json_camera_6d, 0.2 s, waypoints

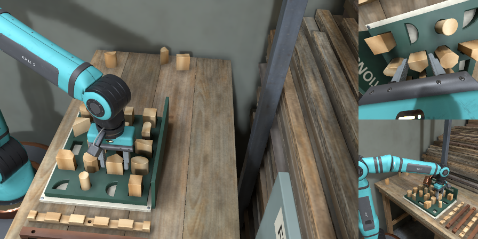R -171 116 959, -4 74 67, -100 -9 3, 52. Camera 791, 4 -75 -67
{"arm": {"position": [-0.171, 0.116, 0.959], "rotation": [-0.080, 0.664, -0.743, -0.996, -0.085, 0.031], "gripper": 0.052}}

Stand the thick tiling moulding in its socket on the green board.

{"arm": {"position": [-0.165, 0.074, 0.939], "rotation": [-0.081, 0.665, -0.743, -0.996, -0.085, 0.032], "gripper": 0.052}}
